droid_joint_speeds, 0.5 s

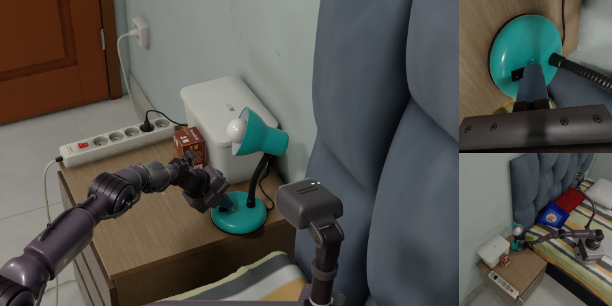R joints 8 87 7 38 -63 34 -7, 647 -136 17, 48 -47 -74, 53 -52 67, 0. Camera -603 -583 1260, 73 26 -64, 34 -94 2

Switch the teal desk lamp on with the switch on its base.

[0.00, 0.06, -0.01, -0.06, 0.00, -0.01, 0.00, 1.00]
